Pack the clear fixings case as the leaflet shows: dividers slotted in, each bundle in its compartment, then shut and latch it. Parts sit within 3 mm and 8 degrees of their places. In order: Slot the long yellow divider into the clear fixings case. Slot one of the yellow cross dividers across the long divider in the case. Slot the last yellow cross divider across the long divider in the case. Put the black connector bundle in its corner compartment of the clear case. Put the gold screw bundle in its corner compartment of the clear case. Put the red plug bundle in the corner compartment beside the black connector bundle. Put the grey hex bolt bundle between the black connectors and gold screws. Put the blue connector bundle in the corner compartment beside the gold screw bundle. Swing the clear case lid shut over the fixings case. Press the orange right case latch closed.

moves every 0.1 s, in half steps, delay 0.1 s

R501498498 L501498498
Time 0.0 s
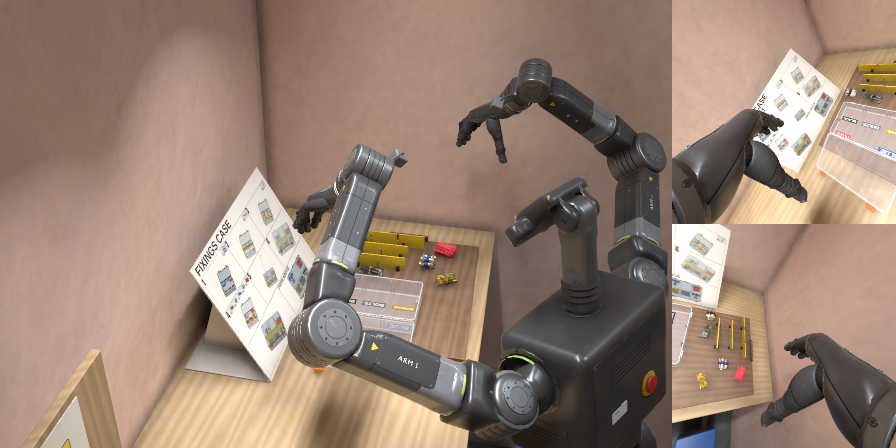C533 R579726668500600500429500571096t515488623i521606624m504606625r487607622l472604602e661722648 L495725581500600500571500429096t515512623i521394624m504394625r487393622l472396602e493714496

R495500488
R486504477
R472508459
R462514445
R454522435
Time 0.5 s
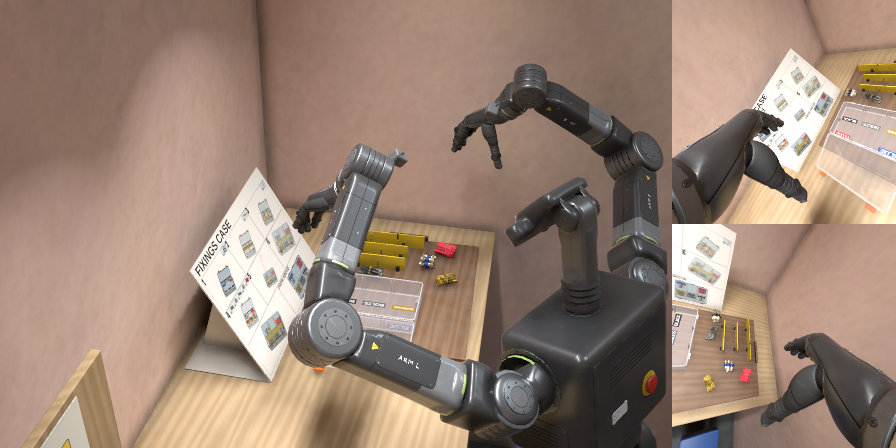C533 R573729659500600500429500571096t515488623i521606624m504606625r487607622l472604602e658721649 L495725581500600500571500429096t515512623i521394624m504394625r487393622l472396602e493714496

R451528432
R452532434
R459532442
R468528453e475492499
R478520467
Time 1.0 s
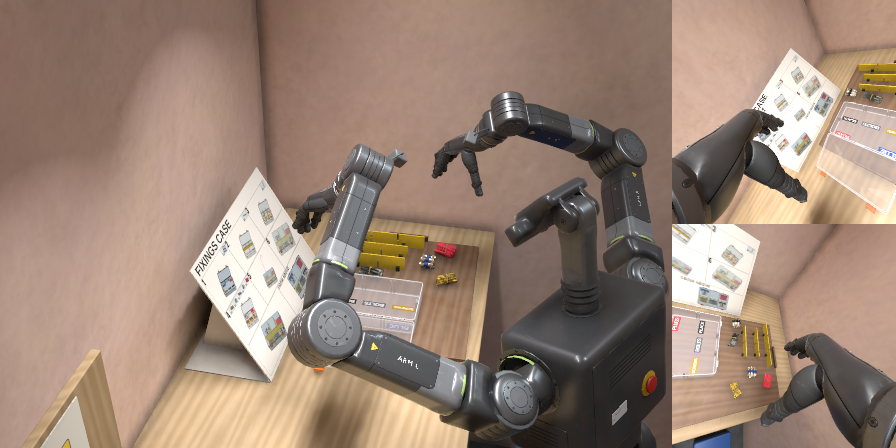C533 R562737645500600500430500571096t515488623i521606624m504606625r487607622l472604602e649720649 L495725581500600500571500429096t515512623i521394624m504394625r487393622l472396602e493713496

R489510480
R496504491
hold
hold
hold
hold
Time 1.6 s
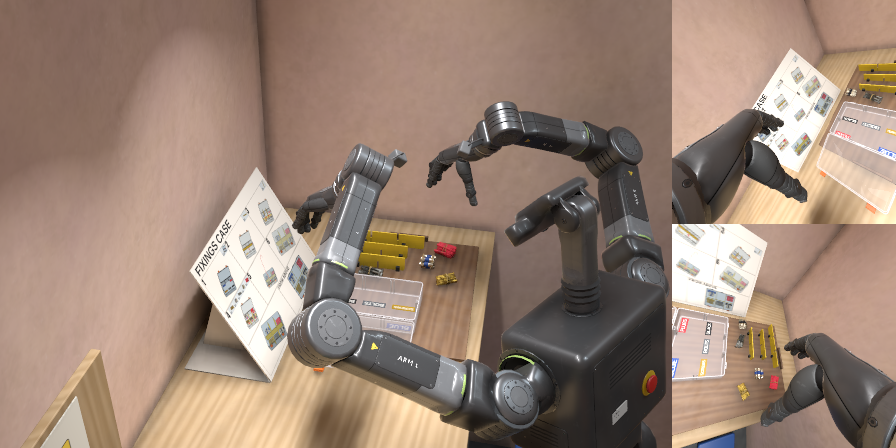C533 R561738643500600500429500571096t515488623i521606624m504606625r487607622l472604602e648719649 L495725581500600500571500429096t515512623i521394624m504394625r487393622l472396602e493713496

hold
R503496497
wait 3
B500500495
B499498482
B499497464
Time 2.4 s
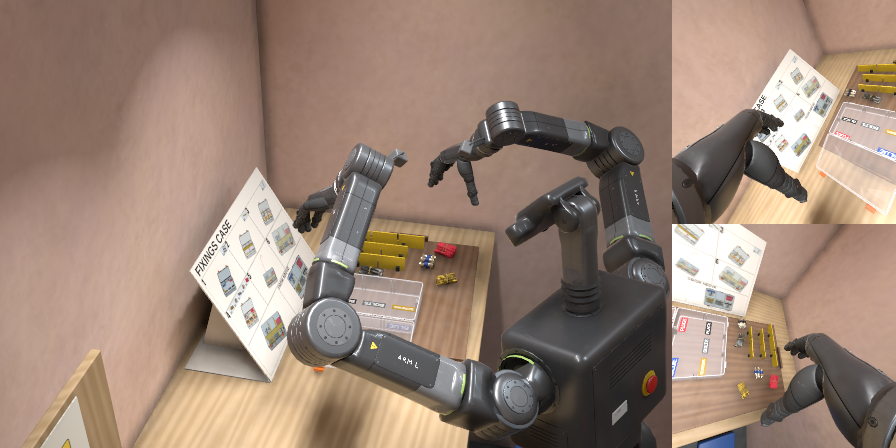C533 R563738644500600500431500572096t515488623i521606624m504606625r487607622l472604602e651719648 L496725583500600500569500428096t515512623i521394624m504394625r487393622l472396602e493713499

B499495449
B498494439
R504498501 B497494435
B498495437
B498495445
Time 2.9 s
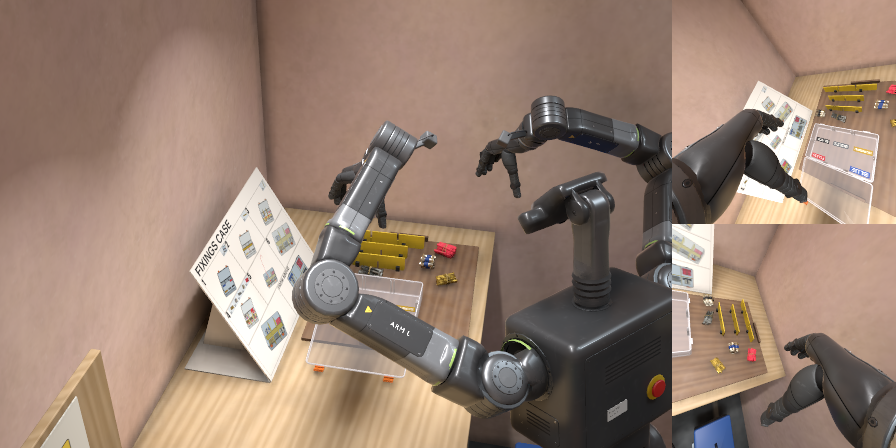C533 R595738654500600500449500586096t515488623i521606624m504606625r487607622l472604602e681719639 L516725610500600500552500414096t515512623i521394624m504394625r487393622l472396602e493713528

B499496459
B499498475
hold
hold
hold
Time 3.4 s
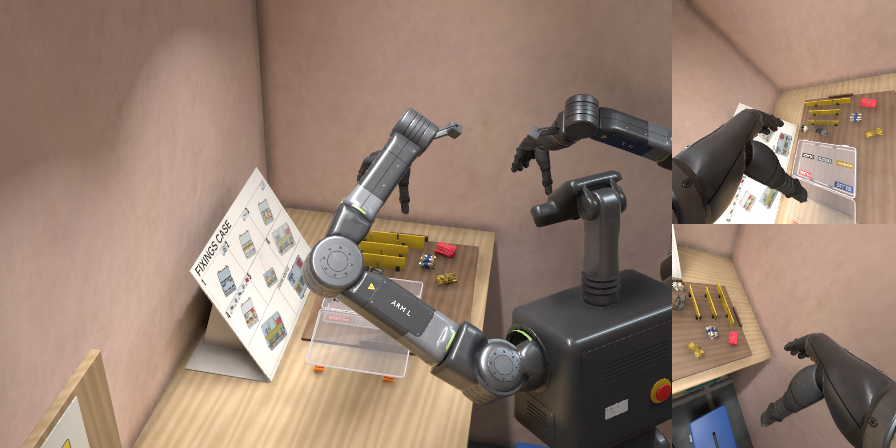C533 R607738656500600500456500590096t515488623i521606624m504606625r487607622l472604602e691719634 L525725618500600500544500410096t515512623i521394624m504394625r487393622l472396602e495713538

hold
hold
hold
hold
Li501500500m501500500r500516501l500505502
Li502500500r500543492l502529507
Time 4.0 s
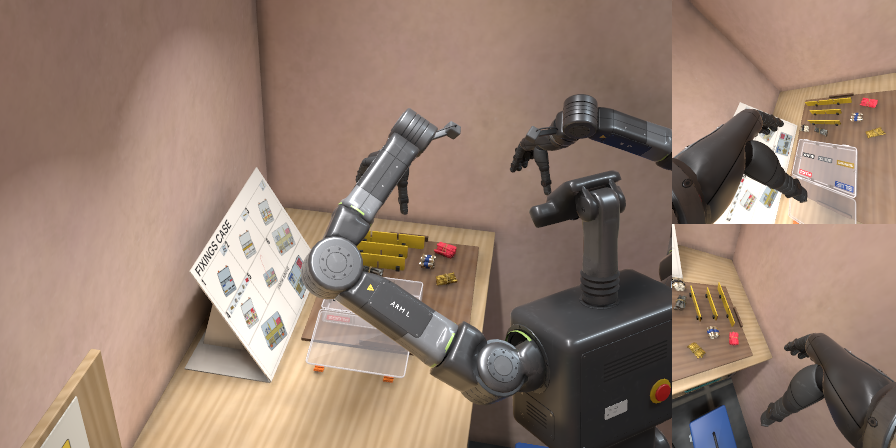C533 R607738656500600500456500590096t515488623i521606624m504606625r487607622l472604602e691719634 L525725618500600500544500410096t515512623i521394624m504394625r487394622l472396602e495713538

Li502500500m502500500r502561465l506557491
Lr503546448l507557463
Ll504531455
Ll500506469
Ll500500490
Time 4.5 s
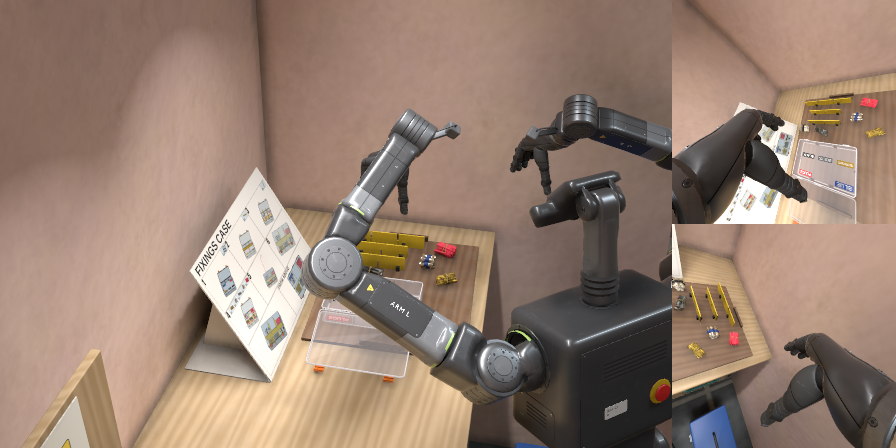C533 R607738656500600500456500590096t515488623i521606624m504606625r487607622l472604602e691719634 L524725618500600500544500410096t515512623i523394624m506394625r490460571l479462567e495713538

Lt500499500i500505501m500502500r500499496l501499496
L502508509500504500500t500493501i500510501m500507500
L501522525500508500500t500489501i501514501m500512500
L502538544500512500500t500485501i501512500m500512500l500500499
L502550557500516500500t500488500i500511500m500512500
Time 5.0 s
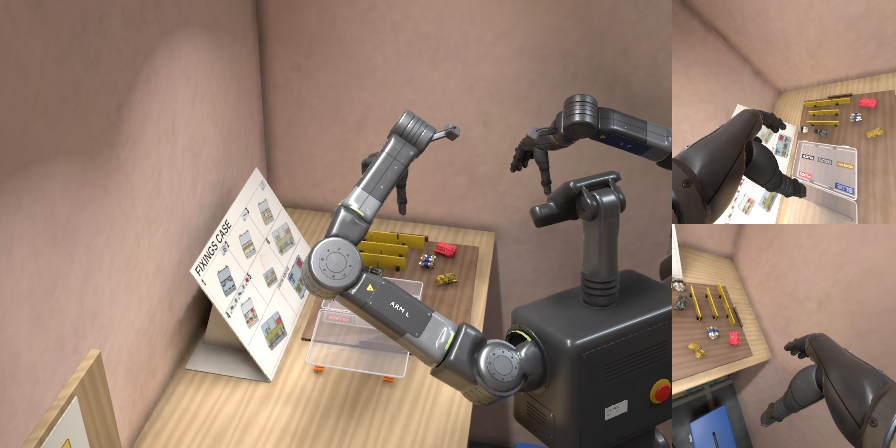C533 R607738656500600500456500590096t515488623i521606624m504606625r487607622l472604602e691719634 L525728622500600500541500409082t515503624i524408626m506404625r490460567l479461560e495716541

L503560568500518500500t500488500i500511500m500512500
L504564572502520501500t500487500i500511500m500512500
L504564574502522501500t500487500i500512500m500512500
L503566576502522501500t500489500i500512500m500512500e510530545
L501566575502520501500t500491500i500513500m500512500
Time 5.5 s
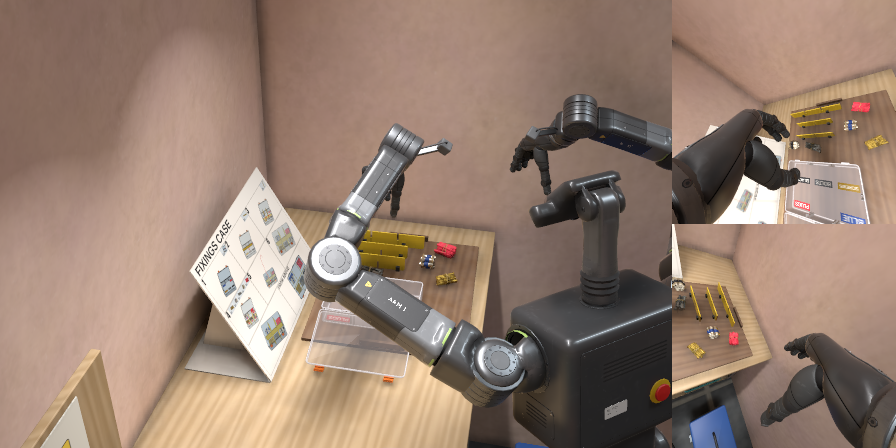C533 R607738656500600500456500590096t515488623i521606624m504606625r487607622l472604602e691719634 L525745641500600499524499403043t515483624i524426626m506423625r490460566l479461560e496724553

L504566574502520499500t500491500i500508500m500512500
L504566574502522499500t500490500i500506500m500507500
L503566576502522501500t500494500i500504500m500505500
L501566575502522501500t500496500m500503500
L502564573502520501500t500498499i500503499m500502499
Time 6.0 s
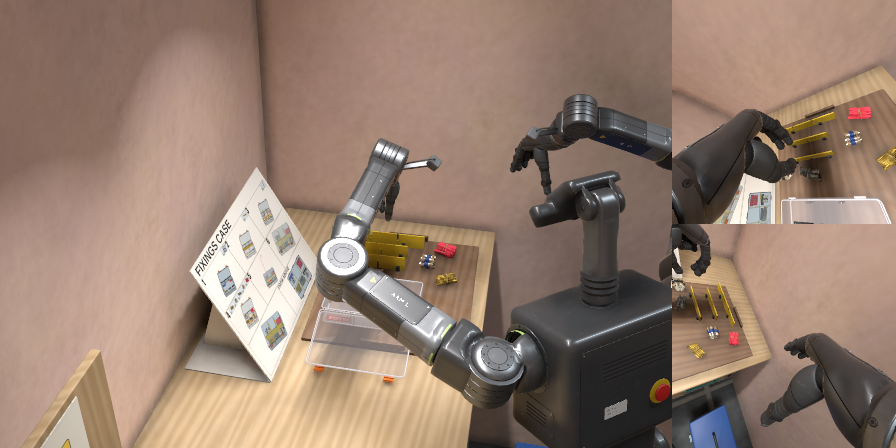C533 R607738656500600500456500590096t515488623i521606624m504606625r487607622l472604602e691719634 L526763661500600499504499400018t515470625i524438626m506437626r490460566l479461560e502735566

L501566575502520501500t501490497i499505498m500506498r500500498l500500498
L503566576502522501500t500499500i500499500m500501500r500500499l500501500
L503560570502520499500l500500501
L502554565502518499500r500500501
L502540551502514501500
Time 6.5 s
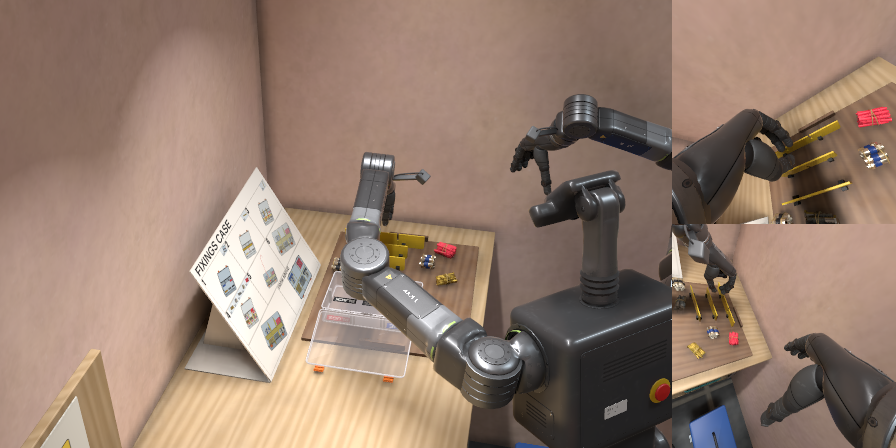C533 R607738656500600500456500590096t515488623i521606624m504606625r487607622l472604602e691719634 L527781681501600499486499401013t515467624i524439625m506439625r490460565l479461560e517745582

L503528534502510501500
L502514515
L499504504502502501500
hold
L499496496
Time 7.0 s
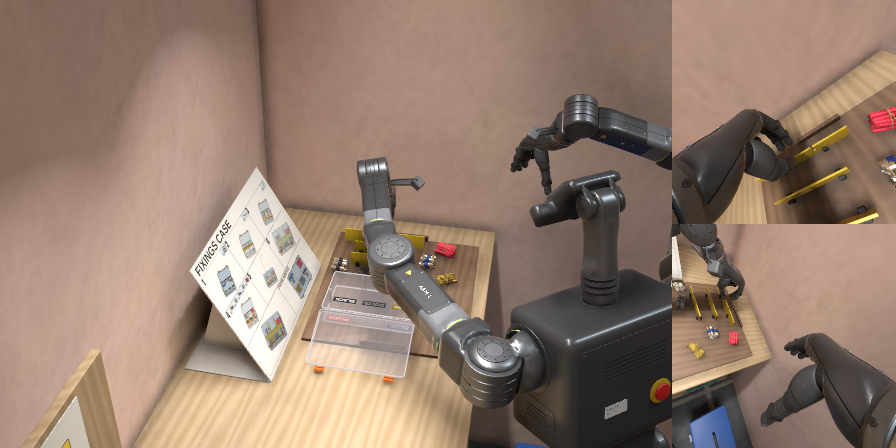C533 R607738656500600500456500590096t515488623i521606624m504606625r487607622l472604602e691719634 L527786688500600500479500402014t515468624i524439625m506439625r490460566l479461560e525747587

hold
hold
hold
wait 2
L500496492
L500494492
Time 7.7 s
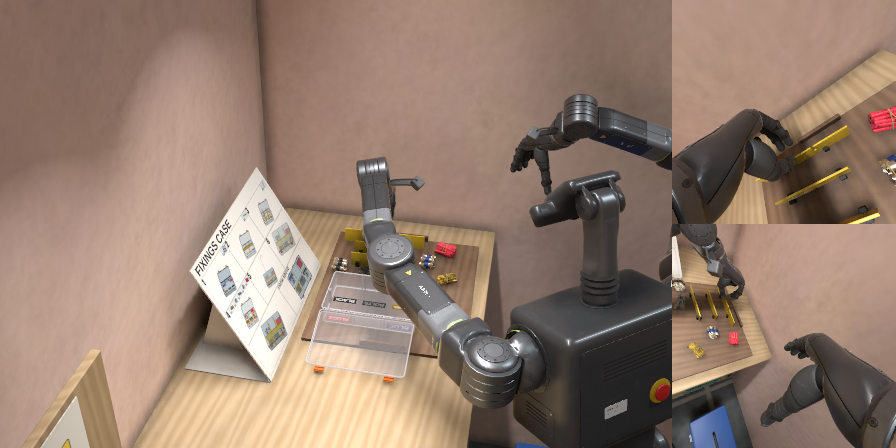C533 R607738656500600500456500590096t515488623i521606624m504606625r487607622l472604602e691719634 L527786687500600500479500402014t515468624i524439625m506439625r490460566l479461560e524747587

hold
hold
hold
L501514496
L501528498
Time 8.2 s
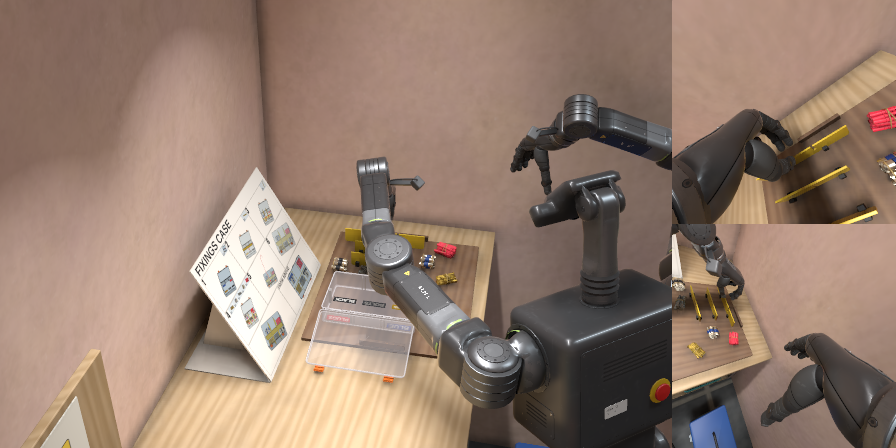C533 R607738656500600500456500590096t515488623i521606624m504606625r487607622l472604602e691719634 L527787687500600500479500402014t515468624i524439625m506439625r490460566l479461560e524748587

L499538498
L499536498t500497500i500503500m500502500
L499532496t500495500i500505500m500505500
L499526496i500506500e500508500
L499514496t500495500i500506500m500505500
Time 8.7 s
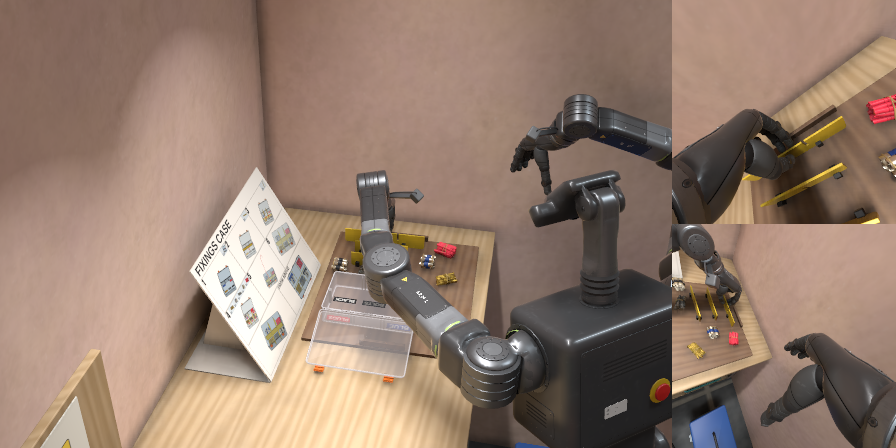C533 R607738656500600500456500590096t515488623i521606624m504606625r487607622l472604602e691719634 L527797687500600500479500402005t515463624i524444626m506444625r490460566l479461560e523752586

Lt500496500i500506500m500505500
L501496496t500496500i500505500m500505500
Lt500498499i499502499m500500499
Lt500493497i499503498m500501498r500500498l500500498
Lt501490497i498504498m500502498r500500497l501500497
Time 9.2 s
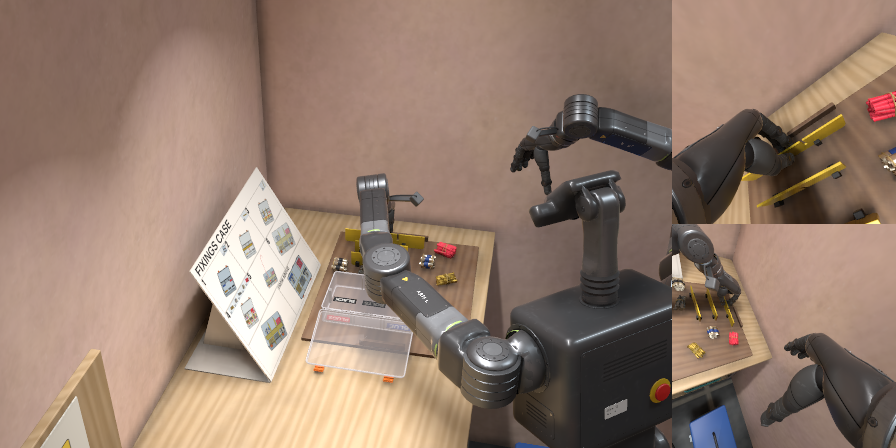C533 R607738656500600500456500590096t515488623i521606624m504606625r487607622l472604602e691719634 L527797687500600500479500402000t515462624i524447626m506446625r490460566l479461559e523752586

Lt501492497m500503499
Li499505498r500500497l501499497
Lr500500497
L499494496r500500497l500500498
L499480496r500500497l500500498
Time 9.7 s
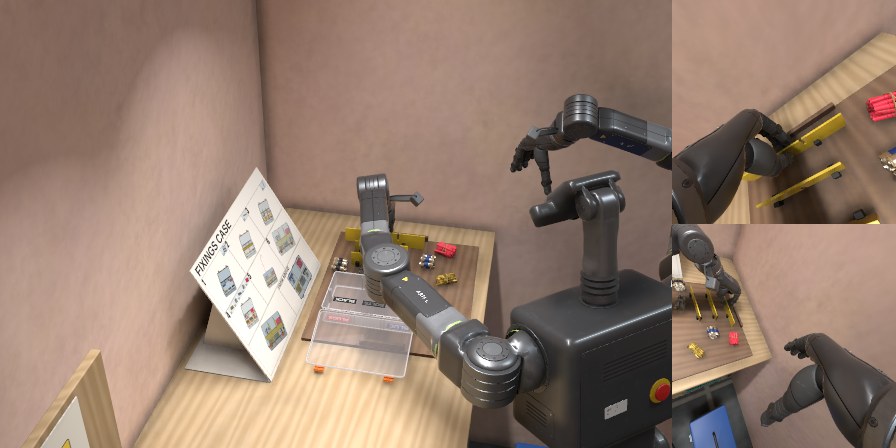C533 R607738656500600500456500590096t515488623i521606624m504606625r487607622l472604602e691719634 L527796687500600500479500402000t515461624i524447625m506446625r490460560l479460555e523752586

L499464496
L501450496r500499497l500499498
L501444496
L501448496
L499462496r499499499l500499498
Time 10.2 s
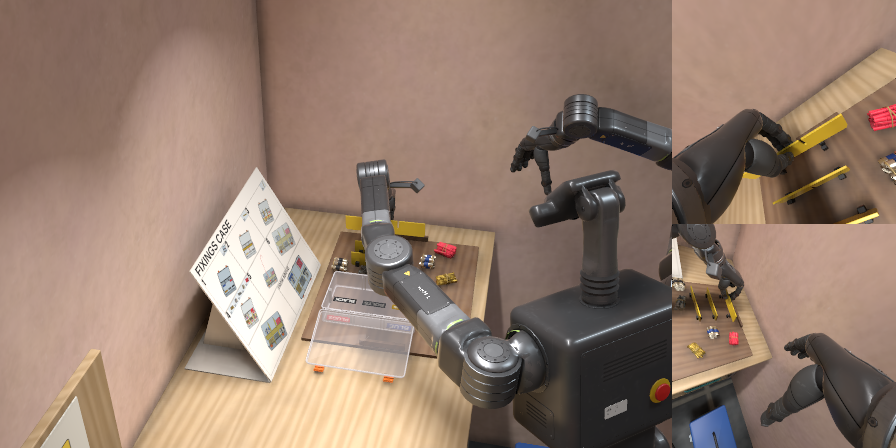C533 R607738656500600500456500590096t515488623i521606624m504606625r487607622l472604602e691719634 L527784687500600500479500402000t515461624i524447625m506446625r491459557l479459552e524746587

L501478496
hold
Lr500499499
hold
L498496493
L497492476
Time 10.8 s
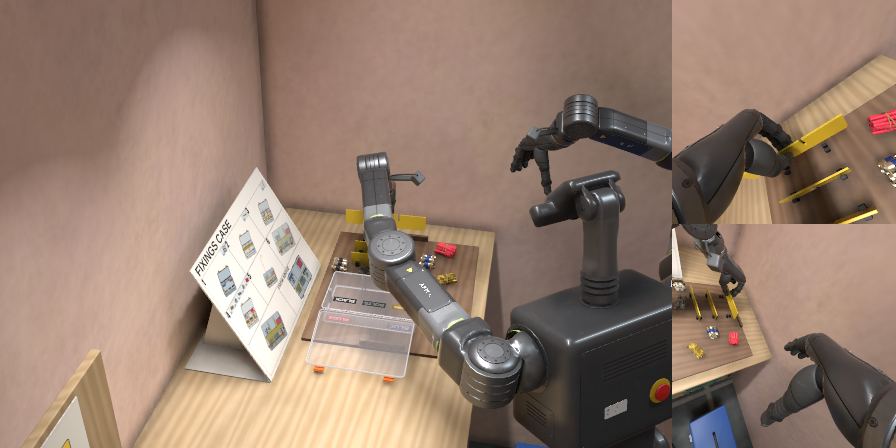C533 R607738656500600500456500590096t515488623i521606624m504606625r487607622l472604602e691719634 L527783687500600500479500402000t515461624i524447625m506446625r490458556l478458551e525745587

L493490454502500501500
L488486428
L486486411502498499500e406496421
L488486399502498499500
L488488392504500499500
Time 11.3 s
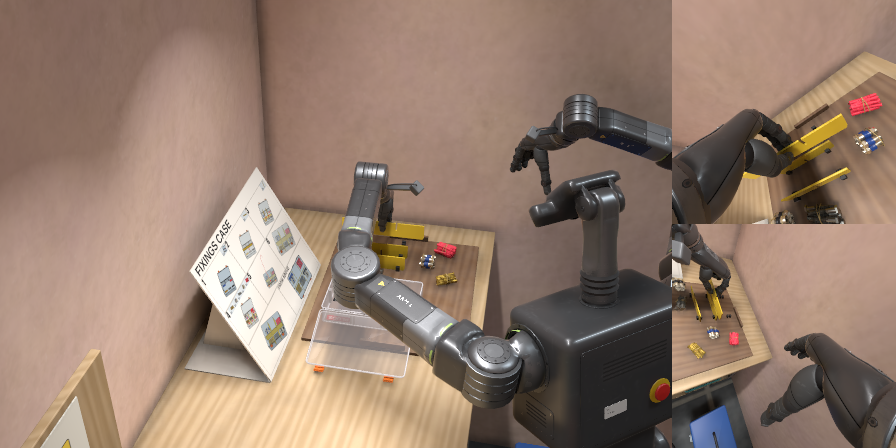C533 R607738656500600500456500590096t515488623i521606624m504606625r487607622l472604602e691719634 L524780666500600503480503402000t515461624i524447625m506446625r490458556l478458551e502745569

L485492387
L483496387502500499500
L485500387502498499500e448506399
L485504385e455504395
L486508392502500501500e466506401
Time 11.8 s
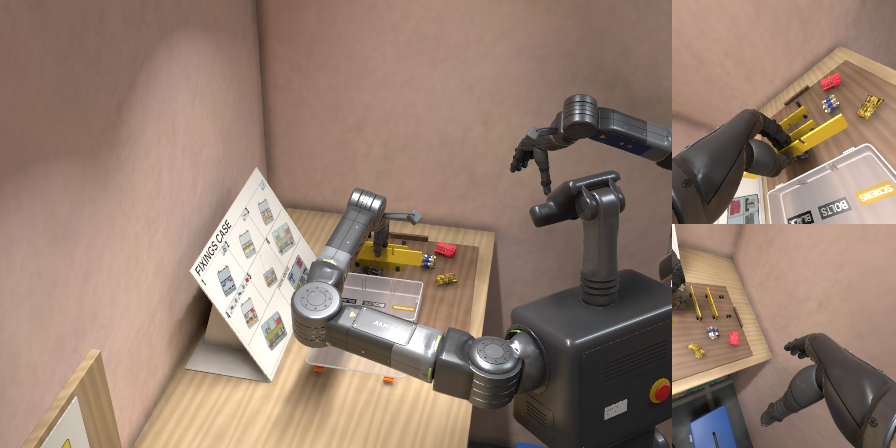C533 R606738656500600500456500590096t515488623i521606624m504606625r487607622l472604602e691719634 L520780640500600507481506402000t515461624i524447625m506446625r490458556l478458551e486746542

L487510400502500501500e475510405
L491510422
L493508446501500498500
L496504472
L499500489
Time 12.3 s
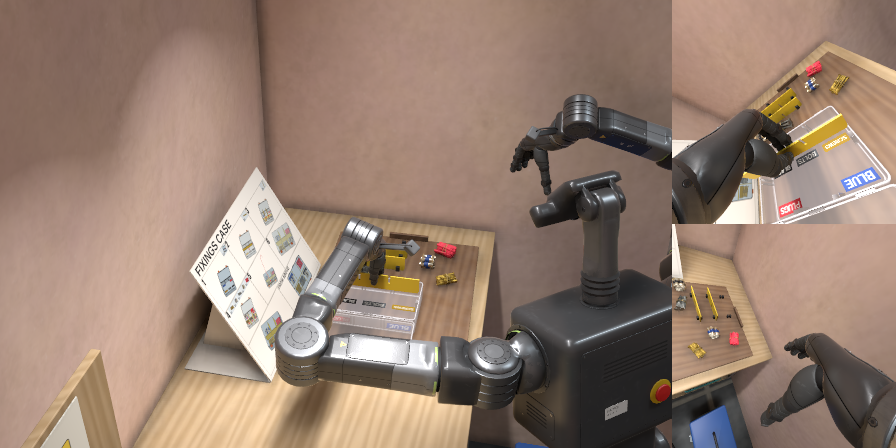C533 R606738656500600500456500590096t515488623i521606624m504606625r487607622l472604602e691719634 L517783622500600509481508402000t515461624i524447625m506446625r490458556l478458551e482749523

Lm499504498r500499500
hold
hold
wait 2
L502498501
hold
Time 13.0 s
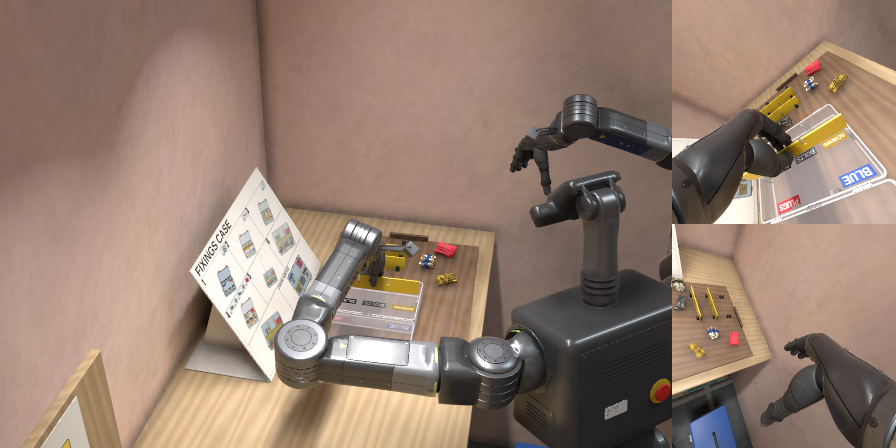C533 R606738656500600500456500590096t515488623i521606624m504606625r487607622l472604602e691719634 L518783622500600508481508402000t515461624i524447625m506447625r490457556l478458551e482749524

L502498501
hold
hold
L501508498499502502500
L501518498498502501500
L502522499
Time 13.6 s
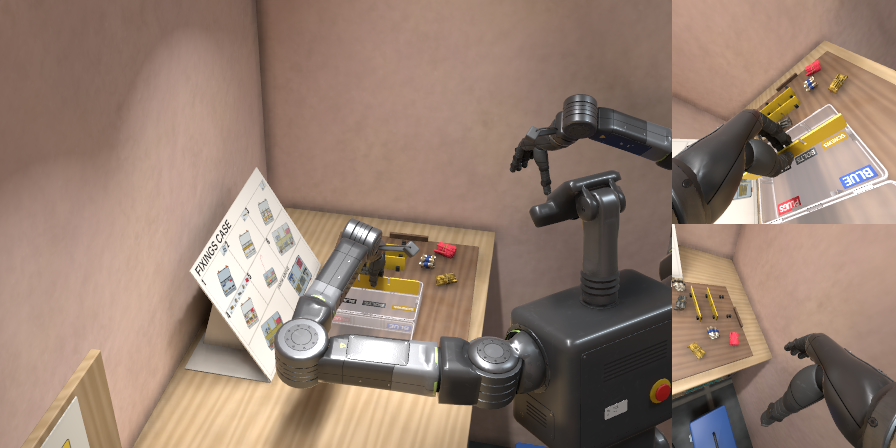C533 R606738656500600500456500590096t515488623i521606624m504606625r487607622l472604602e691719634 L518784622499600508480507402000t515461624i524447625m506447625r490457556l478458551e482749524

L502520501
L502522499
L501524498
L501524498
L502526499
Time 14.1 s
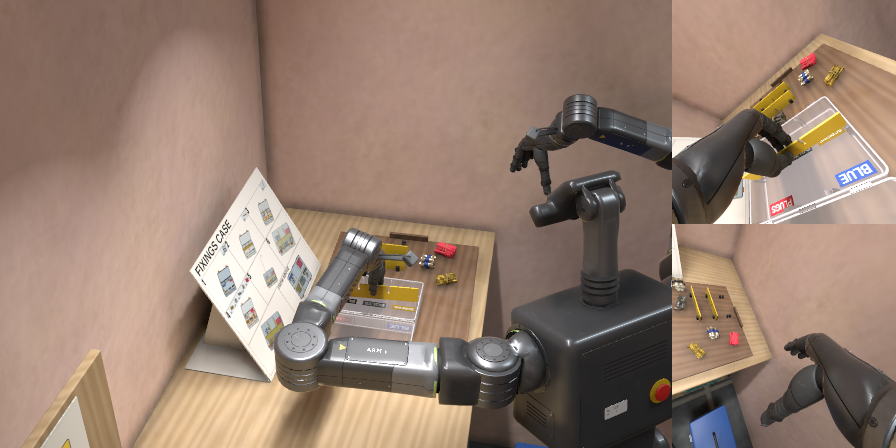C533 R606738656500600500456500590096t515488623i521606624m504606625r487607622l472604602e691719634 L517791623500600507480507402000t515461624i524447625m506447625r490457556l478458551e482752524

L502526499
L501522498
L501514498
hold
hold
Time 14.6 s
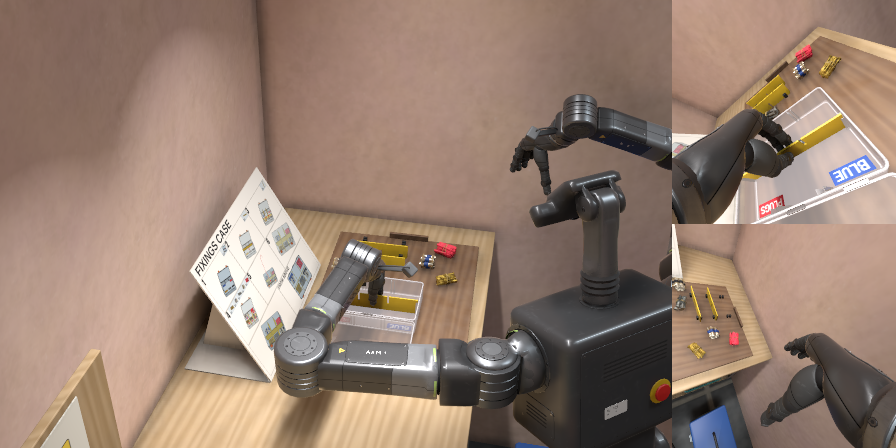C533 R606738656500600500456500590096t515488623i521606624m504606625r487607622l472604602e691719634 L518796623500600507480507402000t515461624i524447625m506447625r490457556l478458551e482754523

hold
Lt501496499i499502499m500502499
Lt501500500i500501500m500501500
Lt500501500i500499500m500499500
Lt500502500i500498500m500498500
Lt500502500i500497500m500497500
Lt500503500i500497500m500497500
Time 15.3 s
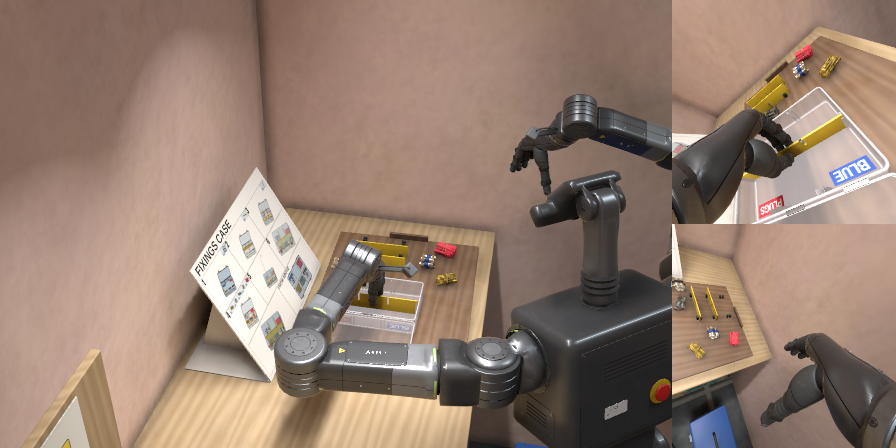C533 R606738656500600500456500590096t515488623i521606624m504606625r487607622l472604602e691719634 L518796623500600507480507402003t515463624i524446625m506445625r490457556l478458551e482754523

Lt500504500i500494500m500495500r500502503l500501503
Lr500503504
Li500496500m501497500r500502507l501502506
hold
Lr500500504l500500503
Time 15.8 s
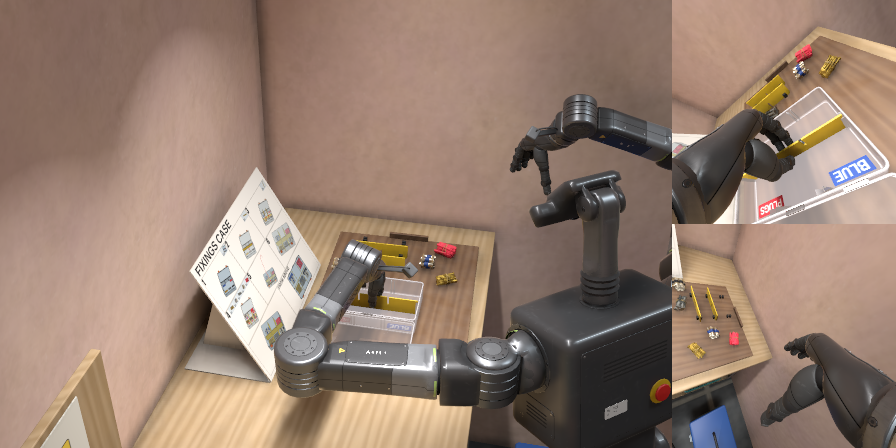C533 R606738656500600500456500590096t515488623i521606624m504606625r487607622l472604602e691719634 L518796623500600507480507402013t515467624i524439625m506440625r490460562l479460556e482754523

Ll500500502
L501486498r500500502l500500502
L501464498
L500444506e501476511
L503432520e504468528
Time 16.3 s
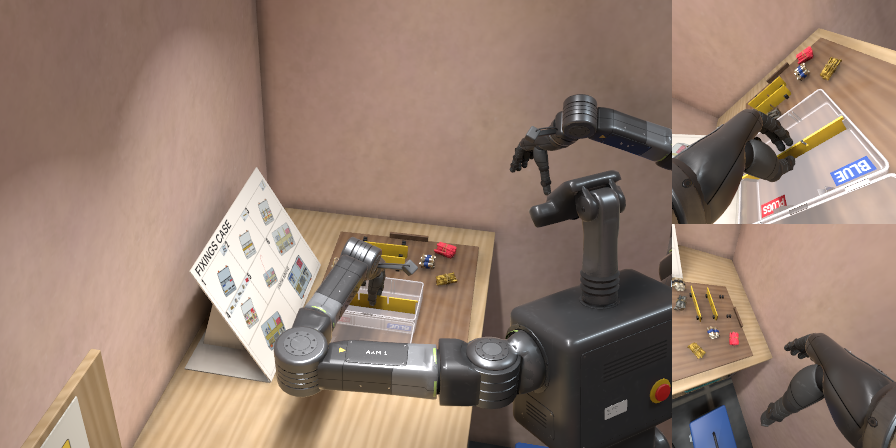C533 R606738656500600500456500590096t515488623i521606624m504606625r487607622l472604602e691719634 L517792623500600507480507402014t515468624i524439625m507439625r490460566l479461559e482751524

L501438546498502499500
L500458579496502499500
L499480604494500500500
L499496612494500500500
L498508608496500501500
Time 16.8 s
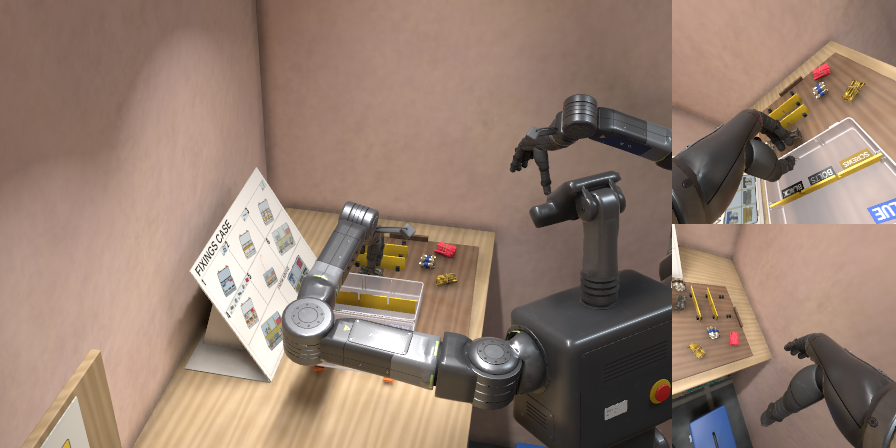C533 R606738656500600500456500590096t515488623i521606624m504606625r487607622l472604602e691719634 L517781641500600503480503402014t515468624i524439625m507439625r490460566l479460559e488747546

L498518601498500501500e547500595
L499520583498500501500
L499514560
L498510535
L498504514
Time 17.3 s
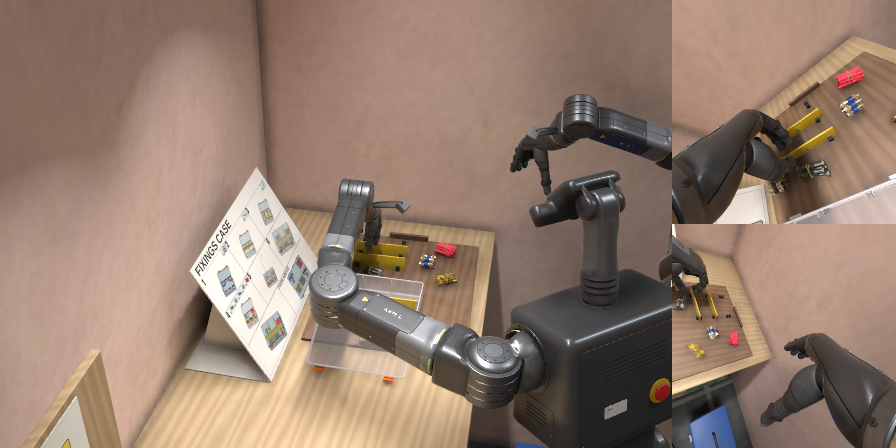C533 R607738656500600500456500590096t515488623i521606624m504606625r487607622l472604602e691719634 L517786663500600500479500402014t515468624i524439625m507439625r490460566l479460559e498748564

hold
hold
L501498498500500500500
L501498498
hold
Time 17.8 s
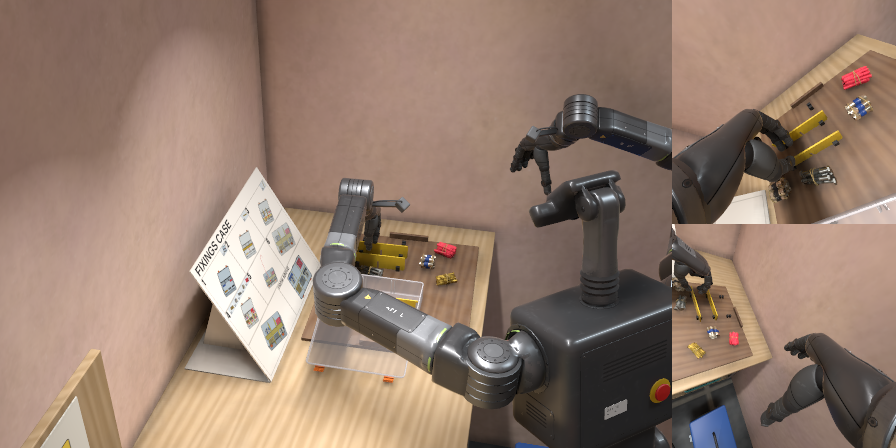C533 R607738656500600500456500590096t515488623i521606624m504606625r487607622l472604602e691719634 L517786664500600500479500402014t515468624i524439625m507439625r490460566l479460559e498748564

L499504498
L499520498
L499532498
L501536496
L501532498t500496500i500505500m500504500
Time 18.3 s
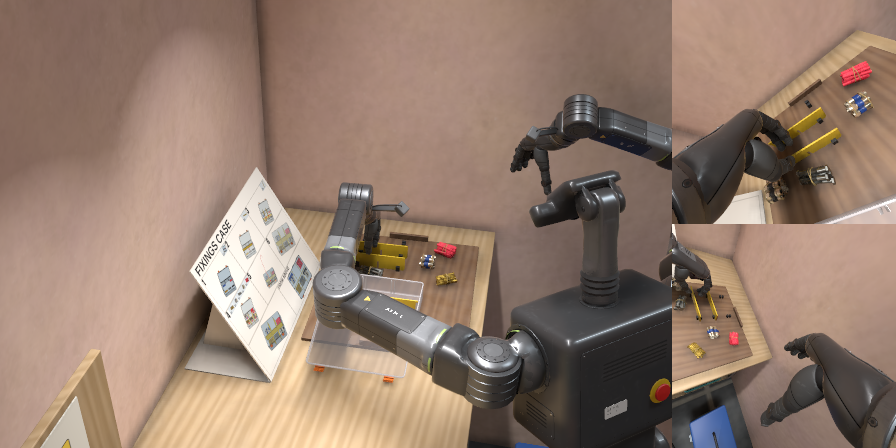C533 R607738656500600500456500590096t515488623i521606624m504606625r487607622l472604602e691719634 L517792664500600500479500402014t515468624i524439625m507439625r490460566l479460559e498751564

L501530498
L501522498t500496500i500505500m500504500
Lt500496500i500505500m500505500
Li500505500
Lt500496500i499505500m500505500
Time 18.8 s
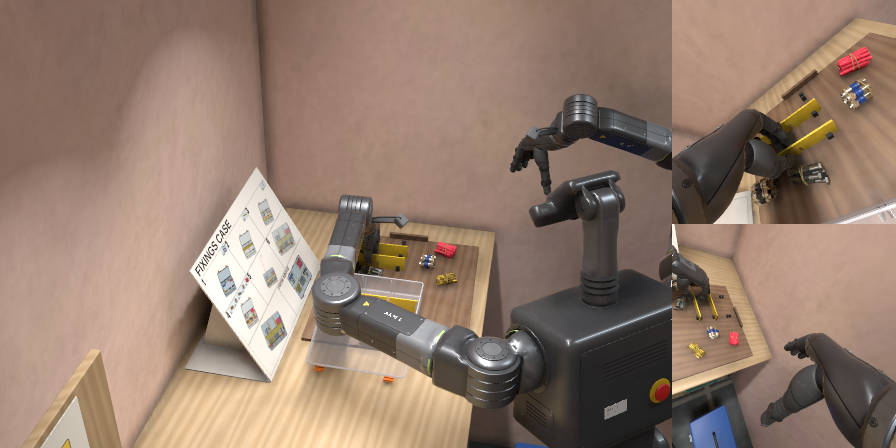C533 R607738656500600500456500590096t515488623i521606624m504606625r487607622l472604602e691719634 L516797664500600500479500402002t515462624i524446626m507445625r490460566l479460559e498753564

Lt500498499i499502499m500500499
Lt501494497i499503498m499502498r500500498l500500499
Lt501491497i499503498r500500497l501500497
hold
Lt501493498m500503499r500500497l501499498
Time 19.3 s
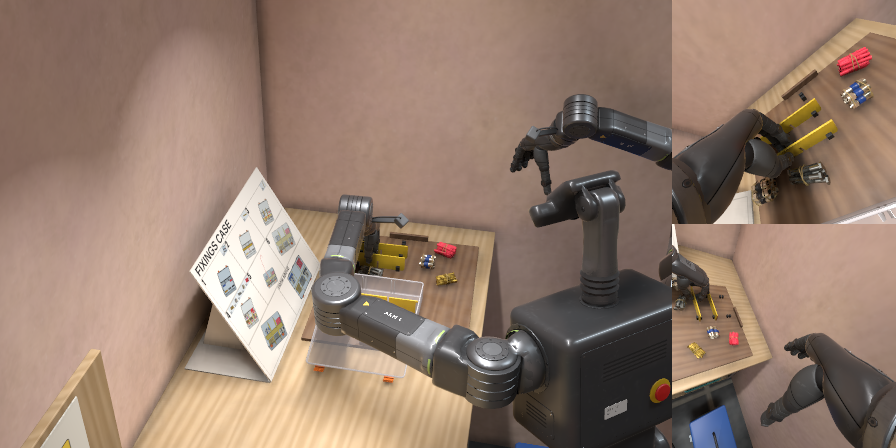C533 R607738656500600500456500590096t515488623i521606624m504606625r487607622l472604602e691719634 L516797664500600500479500402000t515461624i524447625m506446625r490460563l479460557e498753564

L501496496r500500497l500500498
L501488496l500500498
L501474498r500500497l500500498
L501458498
L501444498t500494498r500499497l500499498e505470506
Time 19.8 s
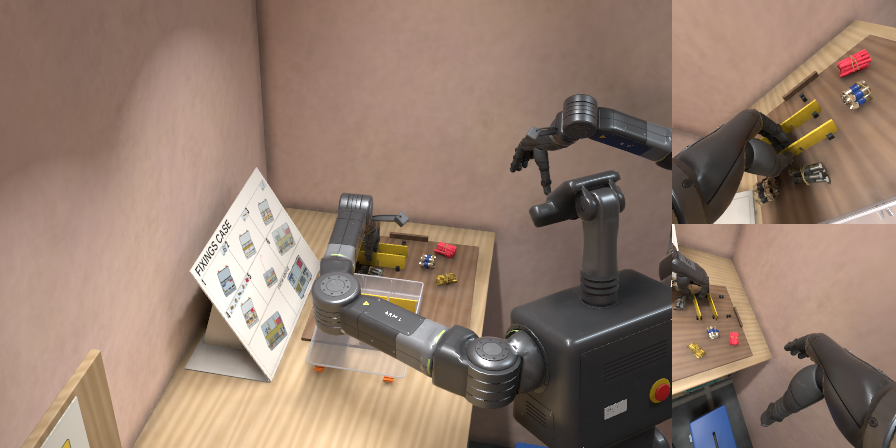C533 R607738656500600500456500590096t515488623i521606624m504606625r487607622l472604602e691719634 L516792664500600500479500402000t515461624i524447625m506446625r490460559l479460554e498752564

L501442498
L501454498
L501472498r499499499l500499498
L501486498
hold
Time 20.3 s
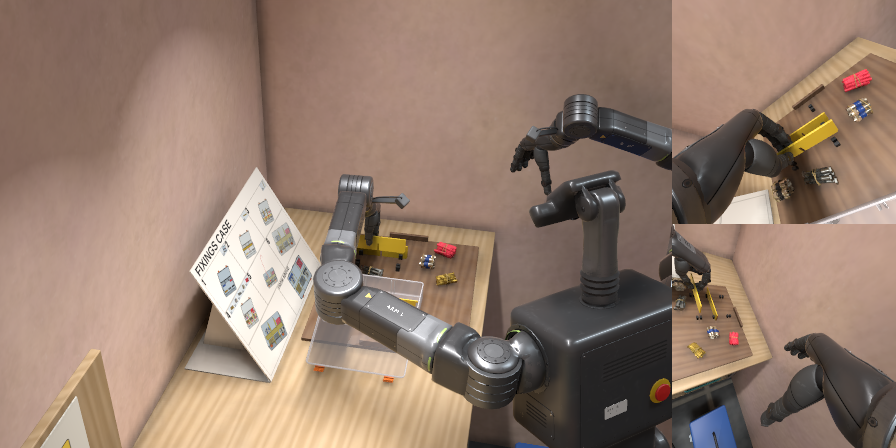C533 R607738656500600500456500590096t515488623i521606624m504606625r487607622l472604602e691719634 L517783664500600500479500402000t515461624i524447625m506446625r490458557l478458551e498746564

Lr500499499
hold
L501496490500492500500
L505494476502480501500
L506490464502468501500
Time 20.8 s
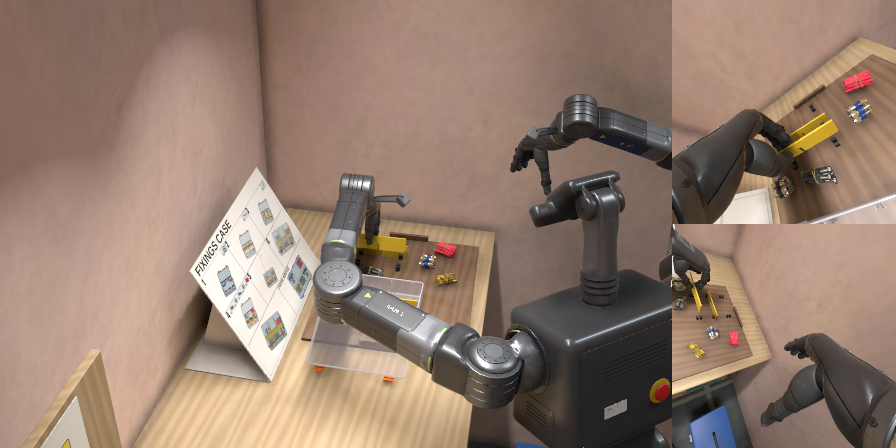C533 R607738656500600500456500590096t515488623i521606624m504606625r487607622l472604602e691719634 L517783662500600500486500401000t515461624i524447625m506446625r490457556l478458551e497746562

L507490460502464501500
L507492460502464501500
L507492460500464500500e490478478
L507492462499464502500
L509492461499464502500
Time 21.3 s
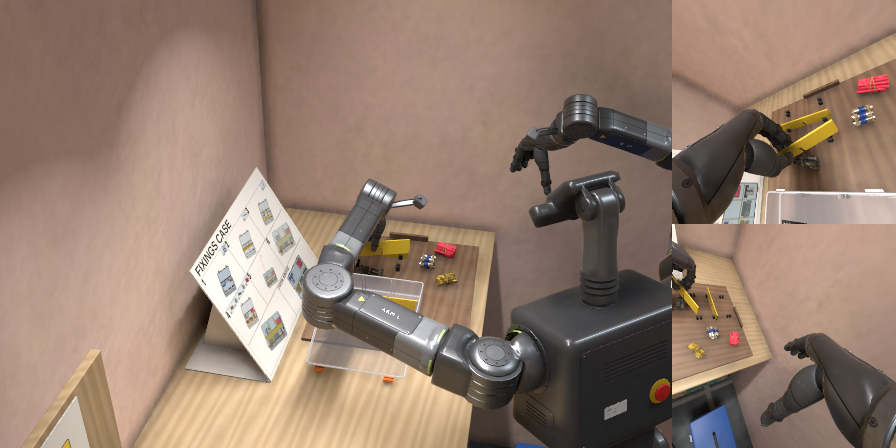C533 R607738656500600500456500590096t515488623i521606624m504606625r487607622l472604602e691719634 L519781651498600502522502402000t515461624i524447625m506446625r490457556l478458551e493741555

L509494461502464501500
L507494460502464501500
L507496460500464500500
L509496461500464500500
L509496463499464502500
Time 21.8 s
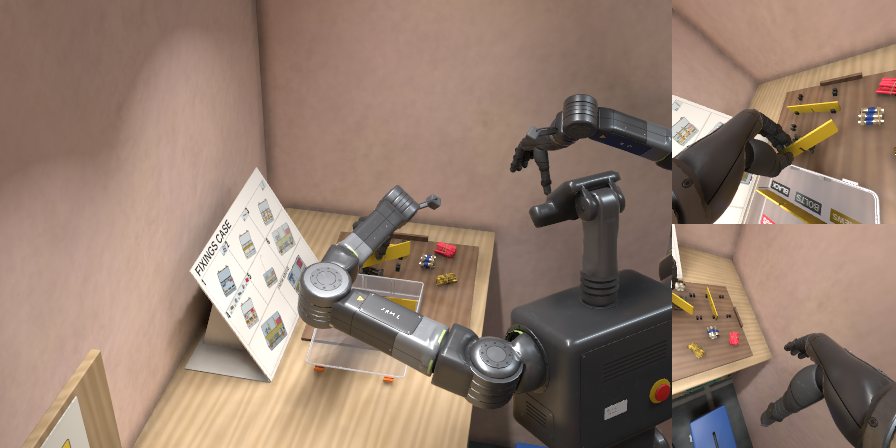C533 R607738656500600500456500590096t515488623i521606624m504606625r487607622l472604602e691719634 L520780642498600502550503413000t515461624i524447625m506446625r490457556l478458551e492738552

L507498460499464502500e505484504
L509498461501464502500
L509500461502464501500
L509500463500466500500
L507502462500466500500
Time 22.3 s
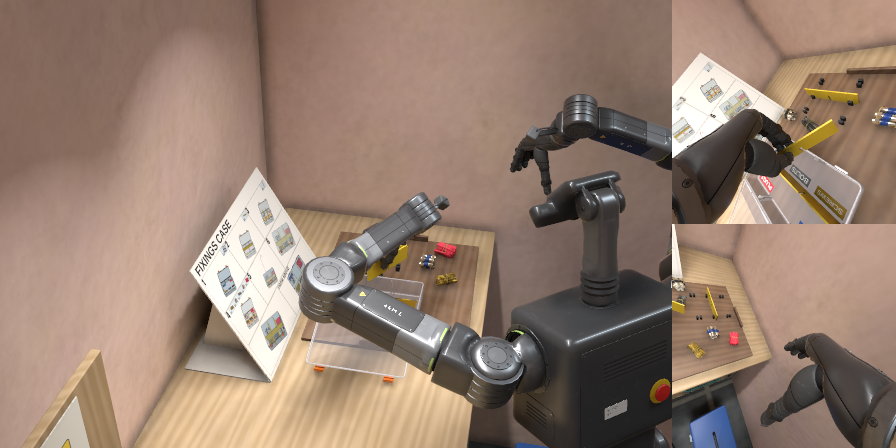C533 R607738656500600500456500590096t515488623i521606624m504606625r487607622l472604602e691719634 L522780632496600503575505434000t515461624i524447625m506446625r490457556l478458551e493736553

L507502460499464502500
L509502461499464502500e511486514
L509502461500464500500e514472510
L507502462500464500500e514468508
L509504463499466502500e516470511
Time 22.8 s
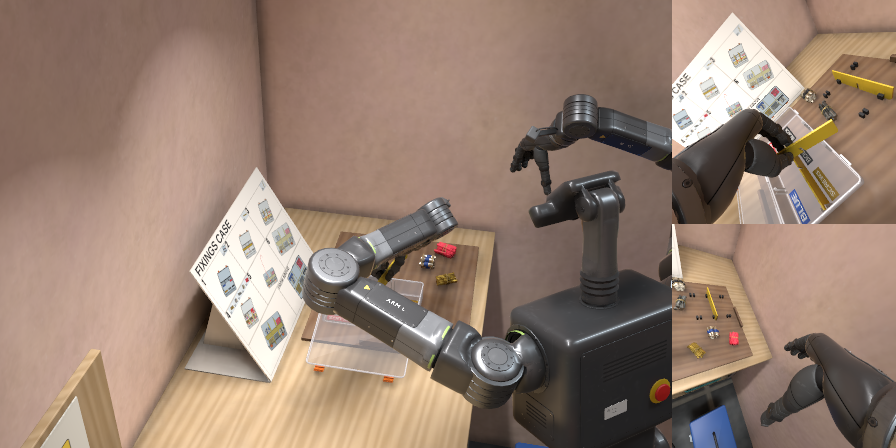C533 R607738656500600500456500590096t515488623i521606624m504606625r487607622l472604602e691719634 L524782622494600502593506465000t515461624i524447625m506446625r490457556l478458551e495731555

L508504465499468502500e516472511
L505502474500476500500e514476508
L502500486500488500500e509486505
hold
hold
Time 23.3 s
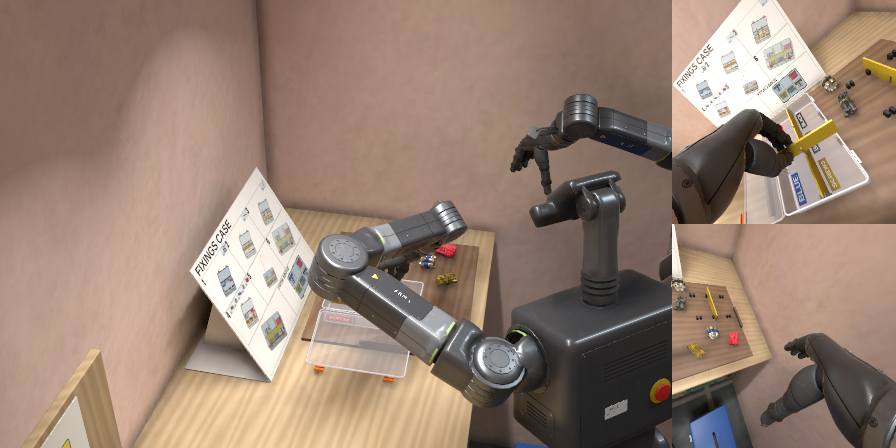C533 R607738656500600500456500590096t515488623i521606624m504606625r487607622l472604602e691719634 L525782617493600501597507478000t515461624i524447625m506446625r490457556l478458551e498726556

hold
L498506491501500498500e498494491
L497516482e496484484
L496520484502500499500e499488489
L498520493e502494499
L499522498e505494504
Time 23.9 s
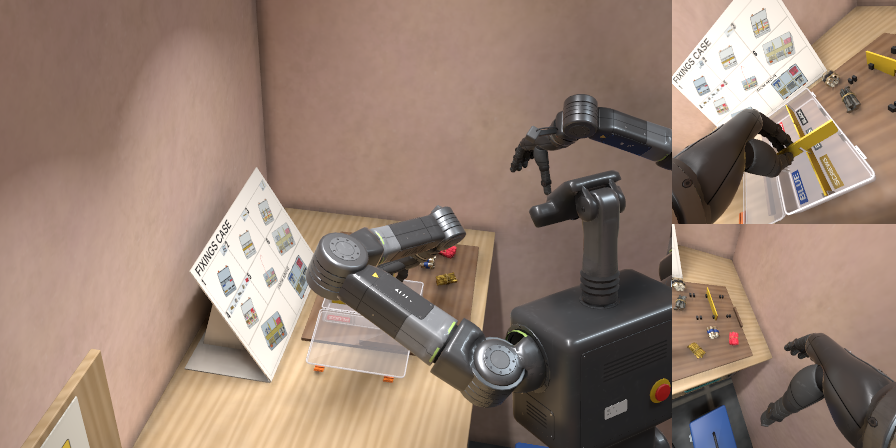C533 R607738656500600500456500590096t515488623i521606624m504606625r487607622l472604602e691719634 L525786615494600502597506478000t515461624i524447625m506446625r490457556l478458551e497724554

L500524500e505496506
L501524498
L501528498
L501528498
L501526498
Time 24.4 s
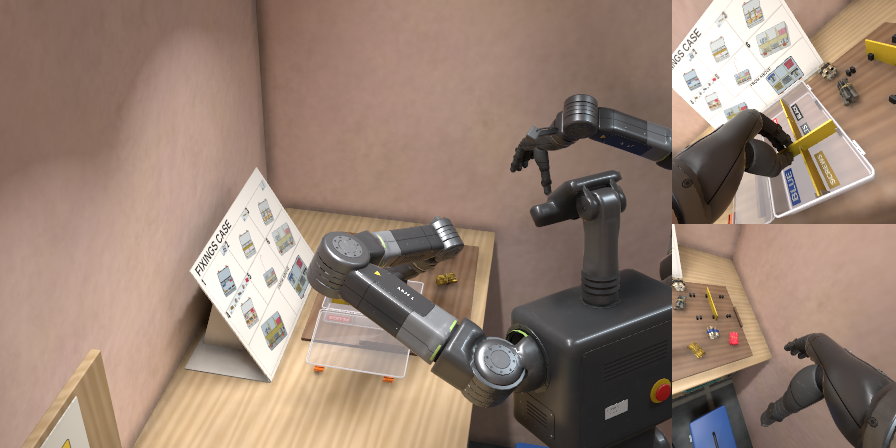C533 R607738656500600500456500590096t515488623i521606624m504606625r487607622l472604602e691719634 L524794615495600502598506479000t515461624i524447625m506446625r490457556l478458551e498726556

L501514498
hold
L501498496
hold
Lt500495499i499503499m500502499
